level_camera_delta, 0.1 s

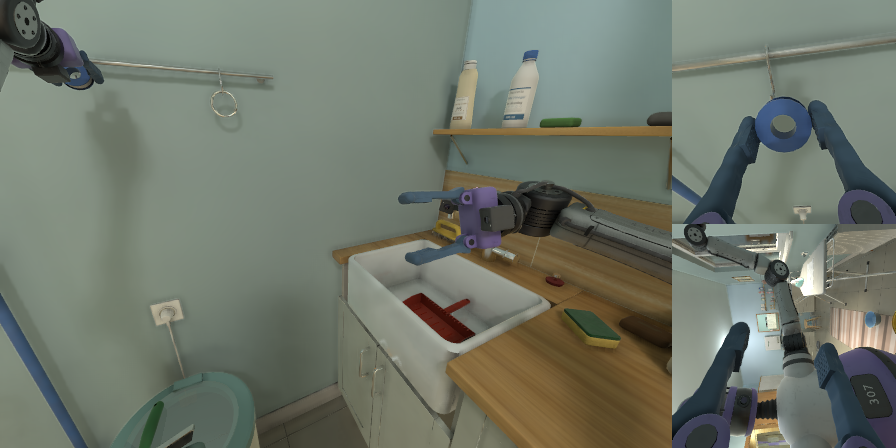R 112 127 325, -97 7 -22, 13 95 -29, 70. L -521 -108 562, -43 18 88, 88 -13 46, 50. Camera 467, 0 35 94, 100 0 0

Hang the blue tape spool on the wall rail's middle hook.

R500500500 L483493512493499497497
